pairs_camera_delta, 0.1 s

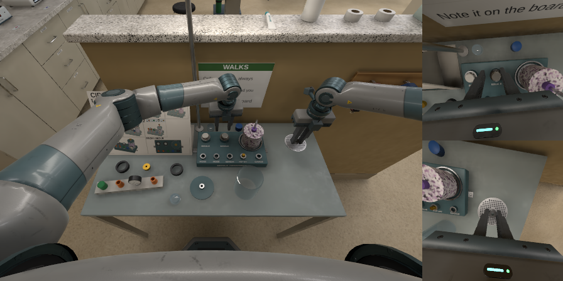R 363 0 756, 0 57 82, 100 0 0, 21. L 54 -60 825, -1 45 89, 100 -6 4, 44. Base. Head 0 55. Camera 750, 0 -57 -82

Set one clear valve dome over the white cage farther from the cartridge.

R: position x=-46 y=-40 z=-35 rotation rx=-0.2 ry=-0.1 rz=+0.0 grip=-2 | L: position x=-33 y=-35 z=+30 rotation rx=-0.1 ry=-10.8 rz=-15.4 | base forward=+0 left=+0 turn_left=+0.0
